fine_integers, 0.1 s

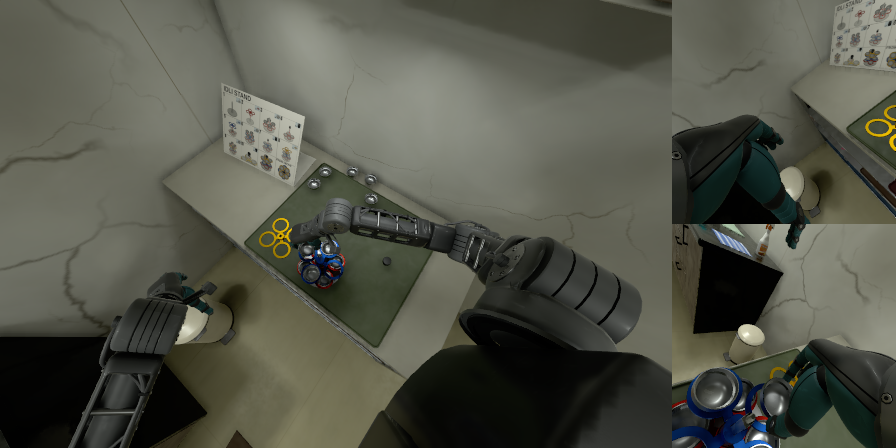R 452 -192 969, 0 0 -100, 80 61 -1, 32, tips 15 13 124, 15 76 125, 7 43 65, -10 41 57. L 527 102 1107, 0 0 -100, -100 0 0, 96, tips 15 12 123, 21 -106 124, 4 -106 125, -13 -107 122. Base. Camera 201 -48 1673, 29 -35 -89, -76 -65 0
45219,-19174,96950,-13944,-28116,67,3221,1512,1265,12434,1538,7631,12536,668,4342,6497,-989,4133,5712,52660,10221,110684,-22216,22212,6,9600,1504,1197,12309,2111,-10564,12424,396,-10618,12530,-1256,-10690,12154,0,0,0

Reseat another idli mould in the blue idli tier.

45175,-19099,96450,-13995,-28218,-4,1721,1612,2956,12230,1718,6068,12297,668,4442,6297,-989,4233,5612,52655,10224,110682,-22220,22215,2,9600,1502,1195,12310,2112,-10562,12425,396,-10616,12531,-1257,-10690,12154,-22,-2,0
